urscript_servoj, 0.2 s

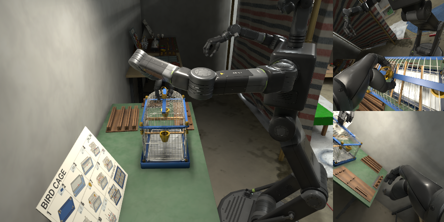R joints 83 75 -66 105 104 -50 -13, 491 -291 375, 26 23 -94, 72 60 35, 17, tips 15 31 124, 24 63 125, 7 63 125, -10 41 65, -21 39 60. L joints 92 45 -81 56 125 -105 -93, 496 306 307, -3 -4 -100, 38 92 -5, 44, tips 15 -17 124, 23 -77 125, 7 -77 125, -10 -41 59, -22 -41 54. Torso joints 379. Base. Camera -43 1230 752, 44 -78 -44, -87 -49 -2
servoj([1.4412, 1.3141, -1.1517, 1.8342, 1.8129, -0.8774, -0.2232]) # right
rq_move(210) # right
set_thumb([0.015, 0.031, 0.124]) # right
set_index([0.024, 0.063, 0.125]) # right
set_middle([0.007, 0.063, 0.125]) # right
set_ring([-0.010, 0.041, 0.065]) # right
set_little([-0.021, 0.039, 0.060]) # right
servoj([1.5984, 0.7868, -1.4051, 0.9775, 2.1859, -1.8302, -1.6174]) # left
rq_move(137) # left
set_thumb([0.015, -0.017, 0.124]) # left
set_index([0.023, -0.077, 0.125]) # left
set_middle([0.007, -0.077, 0.125]) # left
set_ring([-0.010, -0.041, 0.059]) # left
set_little([-0.022, -0.041, 0.054]) # left
set_torso([0.379])
set_base([0.000, 0.000, 0.0000])

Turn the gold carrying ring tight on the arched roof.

set_little([-0.021, 0.039, 0.059]) # right
rq_move(122) # left
set_thumb([0.015, -0.014, 0.124]) # left
set_index([0.023, -0.080, 0.125]) # left
set_middle([0.007, -0.080, 0.125]) # left
set_ring([-0.010, -0.041, 0.063]) # left
set_little([-0.021, -0.040, 0.057]) # left
set_base([0.000, 0.000, -0.0001])
